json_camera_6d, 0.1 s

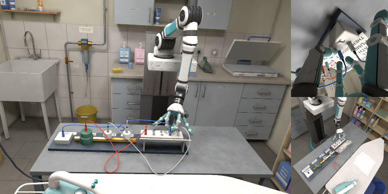R 146 181 1182, -27 91 -31, -20 -37 -91, 32, tips 0 -22 145, 109 -35 133, 15 20 146, -15 20 146, -111 -36 131. Base. Camera 706, 6 -91 -40
{"arm": {"position": [0.146, 0.181, 1.182], "rotation": [0.941, 0.185, -0.283, -0.200, -0.371, -0.907], "gripper": 0.032, "thumb": [0.000, -0.022, 0.145], "index": [0.109, -0.035, 0.133], "middle": [0.015, 0.020, 0.146], "ring": [-0.015, 0.020, 0.146], "little": [-0.111, -0.036, 0.131]}, "base": [0.000, 0.000, 0.000]}

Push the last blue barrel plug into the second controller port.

{"arm": {"position": [0.148, 0.173, 1.188], "rotation": [0.941, 0.185, -0.283, -0.199, -0.371, -0.907], "gripper": 0.035, "thumb": [0.000, -0.027, 0.147], "index": [0.111, -0.036, 0.130], "middle": [0.014, 0.020, 0.146], "ring": [-0.014, 0.020, 0.147], "little": [-0.113, -0.037, 0.129]}, "base": [0.000, 0.000, 0.000]}
